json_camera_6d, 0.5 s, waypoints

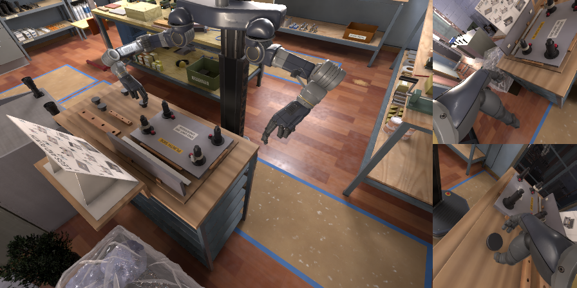R -418 -252 1150, 4 67 74, 80 42 -42, 59, tips 15 9 124, 24 83 125, 6 84 125, -10 41 66, -22 39 60. L 223 -35 740, 4 66 75, 92 -32 24, 96, tips 15 12 123, 23 -106 124, 6 -106 125, -10 -40 66, -22 -39 60. Base. Camera 1605, -4 -67 -75
{"right": {"position": [-0.418, -0.252, 1.150], "rotation": [0.595, -0.613, 0.520, 0.803, 0.423, -0.421], "gripper": 0.059, "thumb": [0.015, 0.009, 0.124], "index": [0.024, 0.083, 0.125], "middle": [0.006, 0.084, 0.125], "ring": [-0.010, 0.041, 0.066], "little": [-0.022, 0.039, 0.060]}, "left": {"position": [0.223, -0.035, 0.740], "rotation": [-0.398, -0.676, 0.620, 0.916, -0.323, 0.237], "gripper": 0.096, "thumb": [0.015, 0.012, 0.123], "index": [0.023, -0.106, 0.124], "middle": [0.006, -0.106, 0.125], "ring": [-0.010, -0.040, 0.066], "little": [-0.022, -0.039, 0.060]}, "base": [0.000, 0.000, 0.000]}

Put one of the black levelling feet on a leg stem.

{"right": {"position": [-0.415, -0.248, 1.161], "rotation": [0.595, -0.613, 0.519, 0.803, 0.423, -0.420], "gripper": 0.059, "thumb": [0.015, 0.009, 0.124], "index": [0.024, 0.083, 0.125], "middle": [0.006, 0.084, 0.125], "ring": [-0.010, 0.041, 0.066], "little": [-0.021, 0.040, 0.060]}, "left": {"position": [0.223, -0.035, 0.740], "rotation": [-0.398, -0.676, 0.620, 0.917, -0.322, 0.237], "gripper": 0.096, "thumb": [0.015, 0.012, 0.123], "index": [0.023, -0.106, 0.124], "middle": [0.006, -0.106, 0.125], "ring": [-0.010, -0.040, 0.066], "little": [-0.021, -0.039, 0.059]}, "base": [0.000, 0.000, 0.000]}
